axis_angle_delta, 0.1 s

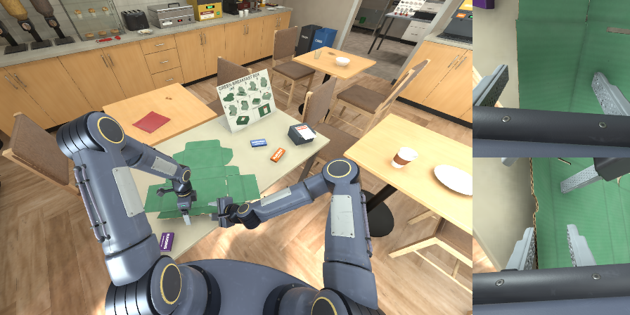R 375 167 51, 30 72 -62, 76 21 61, 37. L 361 268 27, -21 -6 -97, 94 27 -22, 101. Base. Camera 48 11 780, 66 10 -75, 15 -99 0

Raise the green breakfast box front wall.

right position: 1.9 0.5 -0.4; rotation: 0.34 -0.63 -0.70 0.6; gripper: 3.6
left position: -0.3 -0.1 -0.9; rotation: -0.30 0.94 -0.18 2.5; gripper: 10.2
base: 0.0 0.0 0.0
